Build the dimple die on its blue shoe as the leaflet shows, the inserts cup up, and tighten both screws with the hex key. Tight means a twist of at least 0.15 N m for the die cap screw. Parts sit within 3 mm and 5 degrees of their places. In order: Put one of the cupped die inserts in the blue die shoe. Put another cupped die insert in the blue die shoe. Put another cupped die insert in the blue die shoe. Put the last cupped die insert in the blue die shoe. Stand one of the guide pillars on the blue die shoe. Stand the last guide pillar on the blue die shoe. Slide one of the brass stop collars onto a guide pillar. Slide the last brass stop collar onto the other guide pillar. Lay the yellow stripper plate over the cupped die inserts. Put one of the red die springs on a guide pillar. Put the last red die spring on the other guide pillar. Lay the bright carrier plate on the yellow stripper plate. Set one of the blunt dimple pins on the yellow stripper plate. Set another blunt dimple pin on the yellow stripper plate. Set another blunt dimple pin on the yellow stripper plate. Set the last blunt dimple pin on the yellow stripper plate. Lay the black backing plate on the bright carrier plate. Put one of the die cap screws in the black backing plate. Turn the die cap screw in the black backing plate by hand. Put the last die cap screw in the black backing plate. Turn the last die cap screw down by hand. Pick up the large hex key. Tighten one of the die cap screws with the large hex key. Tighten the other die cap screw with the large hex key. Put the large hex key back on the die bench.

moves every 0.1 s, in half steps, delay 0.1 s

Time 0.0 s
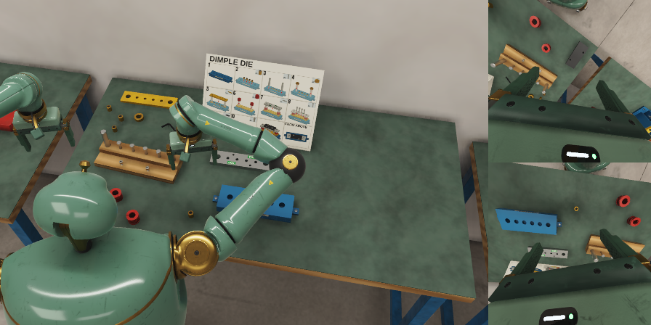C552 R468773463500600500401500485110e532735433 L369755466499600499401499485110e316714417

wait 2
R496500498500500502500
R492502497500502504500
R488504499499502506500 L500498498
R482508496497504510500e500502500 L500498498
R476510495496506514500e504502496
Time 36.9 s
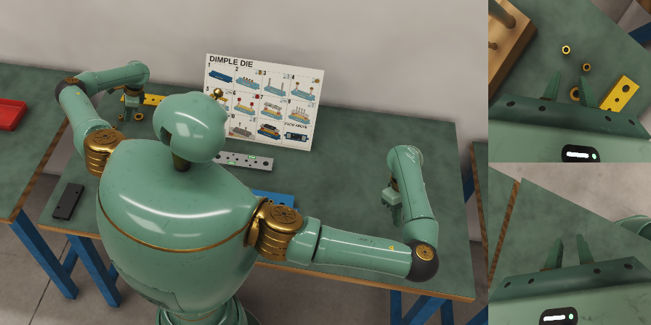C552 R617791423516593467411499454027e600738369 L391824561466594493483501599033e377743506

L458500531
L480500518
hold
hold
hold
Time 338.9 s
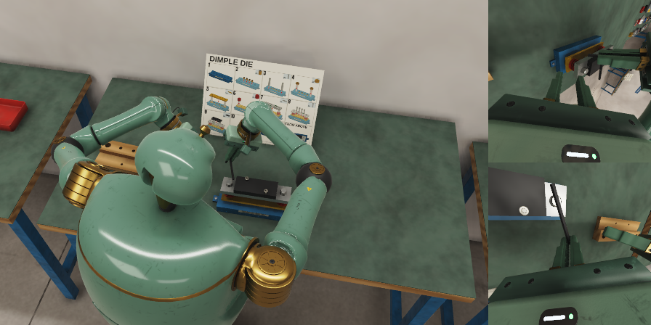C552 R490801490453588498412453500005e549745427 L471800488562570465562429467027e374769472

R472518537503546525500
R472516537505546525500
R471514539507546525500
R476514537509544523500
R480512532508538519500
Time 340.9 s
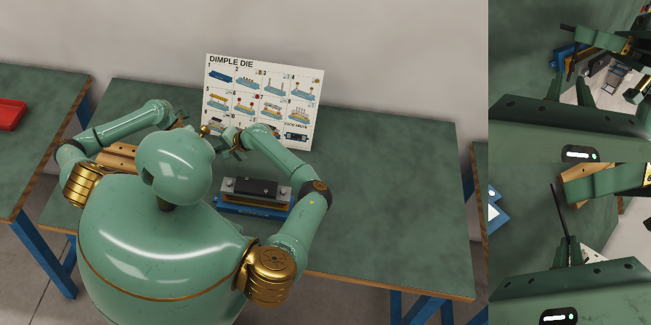C552 R481807502439572532437431536005e551756423 L474803486562570465561429466027e376772472

L511512493
hold
hold
L498498498500500500473
hold
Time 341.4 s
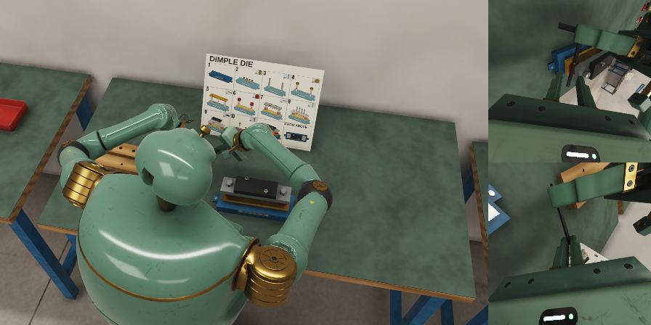C552 R481807502439572532437431536005e551756423 L475805485562570465561428466006e377773471

hold
L500500500
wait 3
R500498498500500500519
hold
hold
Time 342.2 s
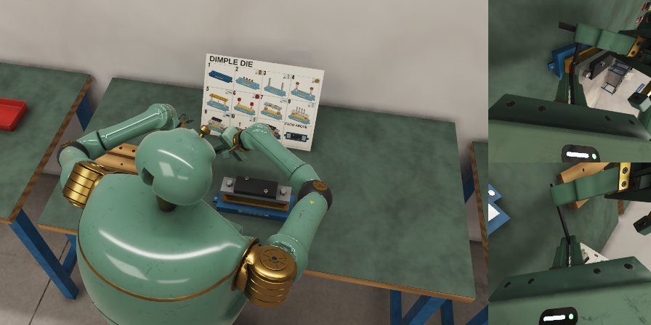C552 R481807502439572532437431536024e551756423 L475805486562570465561428466006e377773471

hold
R509490495
R522474486
R530464481
R530466483
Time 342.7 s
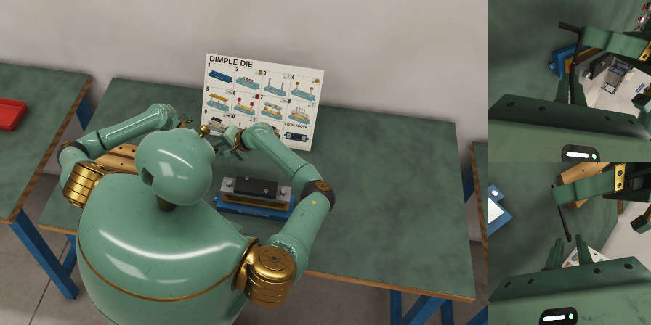C552 R484804501439572532437431536024e556754421 L475805486562570465561428466006e377773471

R519476488
R507488495
hold
hold
R500500498
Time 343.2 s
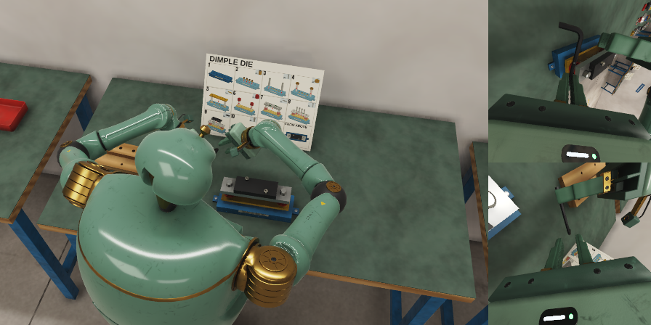C552 R487800499439572532437431536024e559752420 L475805486562570465561428466006e377773471

L494502513504492504500
L481512540507478513500
L471520561508468521500
L463522572509462525500
L463522576509460527500
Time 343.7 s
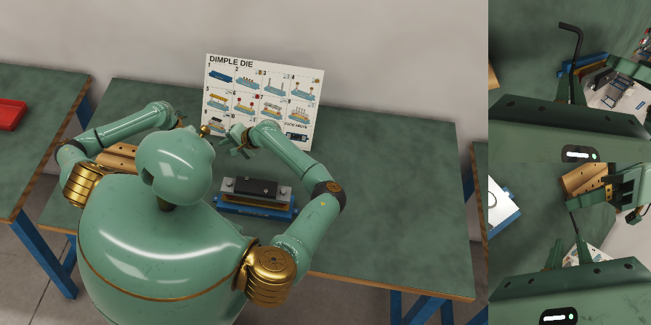C552 R487800499439572532437431536024e559752419 L470809497558579481576439477006e375770472

L461522576507460529500
L461524576505460529500
L459524576503458529500
L459522574501458530500
L459520572499460530500
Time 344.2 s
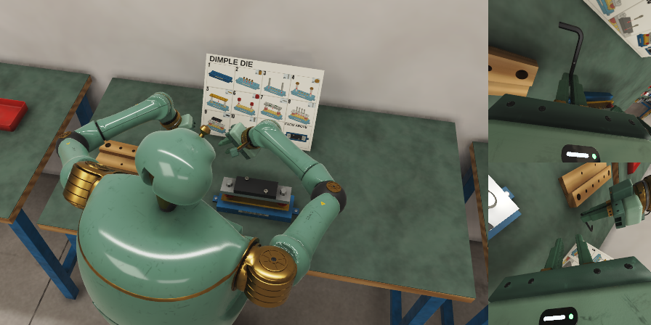C552 R487800499439572532437431536024e559752419 L460815517538592501592462507006e378767476

L460520570497460530500
L460522570495460528500
L460522570491460527500
L460520570489460527500
L462526564491462525500
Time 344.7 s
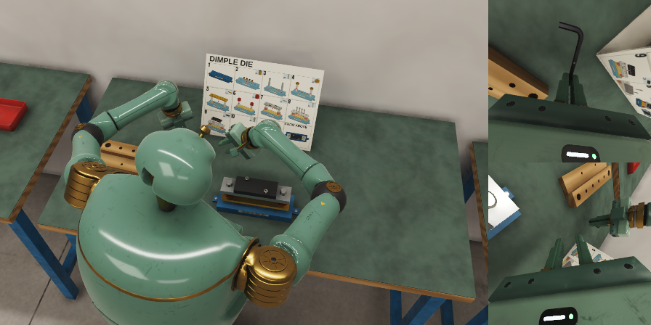C552 R487800499439572532437431536024e559752419 L449822538510599503588490546006e391764483

L468538553492468521500
L478546536494476517500
L490544517
L498532504
R500498498 L498516498500500500500
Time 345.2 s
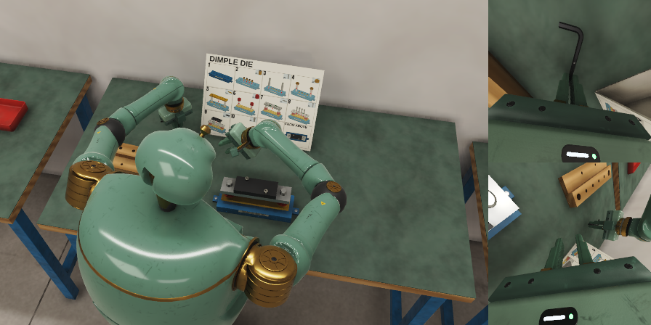C552 R488800499439572532437431536024e559752420 L445832545500600500582500558006e404765485

hold
hold
hold
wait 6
L500512498
L502524498
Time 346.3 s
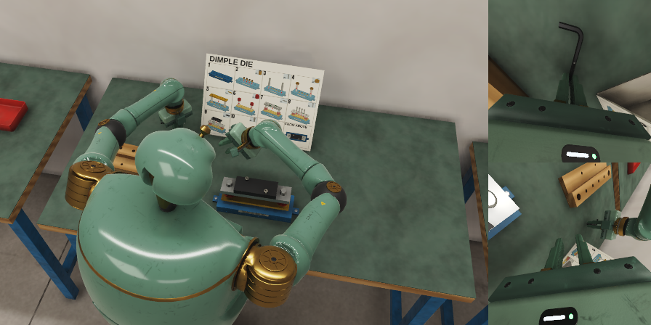C552 R488800499439572532437431536024e559752419 L445832545500600500582500558006e405765485

L502524498
L500516500
hold
L498502498
hold
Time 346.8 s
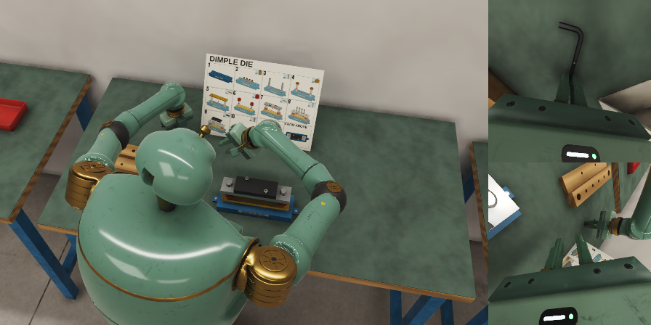C552 R488800499439572532437431536024e559752419 L445836545500600500582500558006e407766485

hold
L498500498500500502516
hold
L500500498
hold
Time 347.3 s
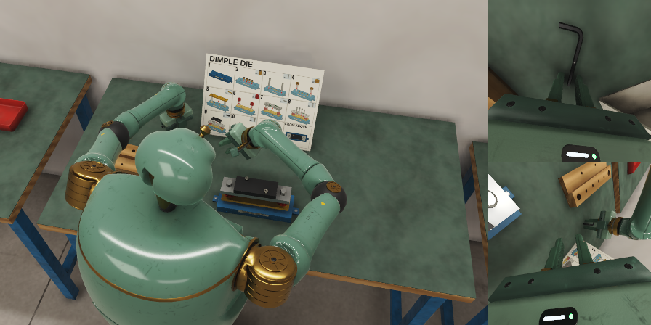C552 R488800499439572532437431536024e559752419 L445836544499600500582501558021e407766485

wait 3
R500500500500500500536 L500474500
L500448500
L498430500
L500430498500500498538
L500440500
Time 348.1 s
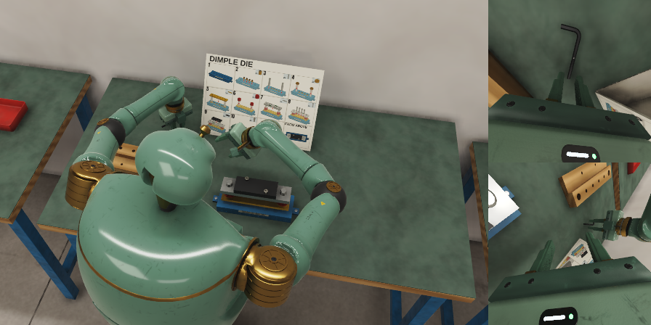C552 R488800499439572532437431536060e559753420 L445824544500600500582500558033e402762486

L500458500
L500478498
R500498498 L500492498
hold
hold
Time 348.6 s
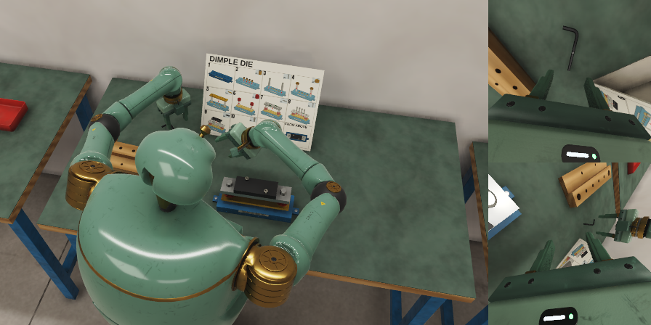C552 R488800499439572532437431536060e559752419 L445819544500600500582500558059e401760487

hold
hold
hold
hold
hold
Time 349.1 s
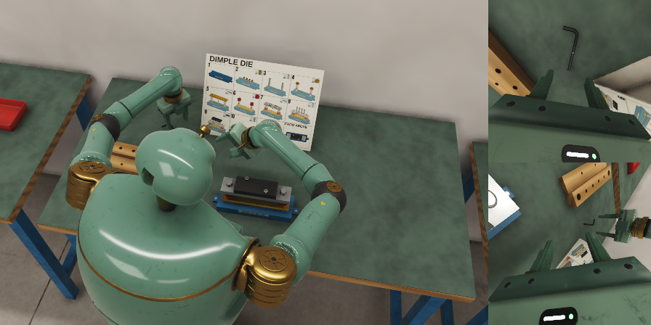C552 R488800499439572532437431536060e559752419 L445819544500600500582500558059e401760487

hold
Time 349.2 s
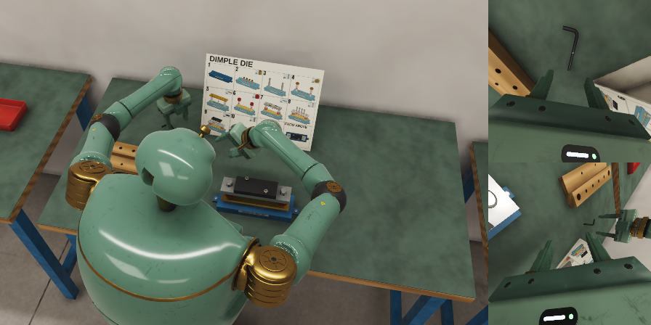C552 R488800499439572532437431536060e559752419 L445819544500600500582500558059e401760487

hold
hold
hold
hold
hold
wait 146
done
